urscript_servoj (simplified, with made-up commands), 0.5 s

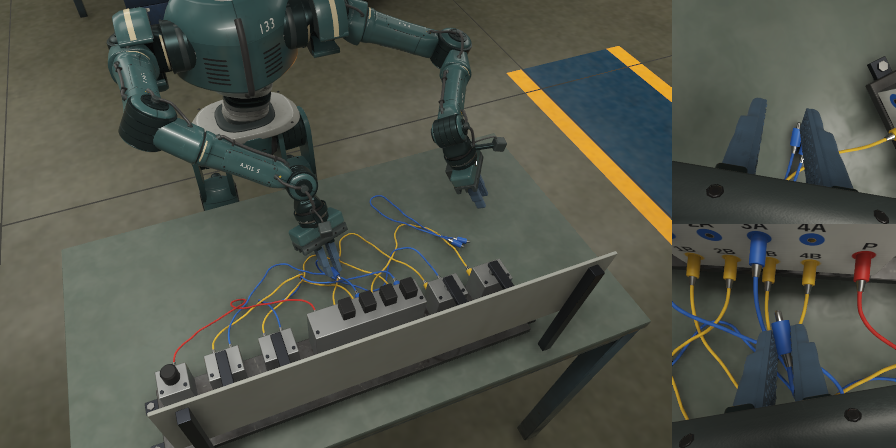R joints 101 2 -122 80 75 -47 73, 560 53 124, 47 15 -87, 30 -95 0, 13. L joints 54 65 -59 101 45 -88 85, 501 448 138, 30 41 -86, 80 -61 -1, 28. Torso joints 483. Base. Camera 1151 -148 1056, -59 21 -78, 34 94 0
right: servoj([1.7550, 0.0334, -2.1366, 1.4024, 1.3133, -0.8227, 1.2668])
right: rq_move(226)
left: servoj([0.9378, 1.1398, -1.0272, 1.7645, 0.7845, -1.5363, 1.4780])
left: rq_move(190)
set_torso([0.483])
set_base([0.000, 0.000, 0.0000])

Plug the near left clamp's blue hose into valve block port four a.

right: servoj([1.6765, -0.0753, -2.1462, 1.1431, 1.3669, -0.9265, 1.3946])
right: rq_move(254)
left: servoj([0.9371, 1.1406, -1.0271, 1.7653, 0.7847, -1.5356, 1.4785])
set_base([0.000, 0.000, 0.0002])
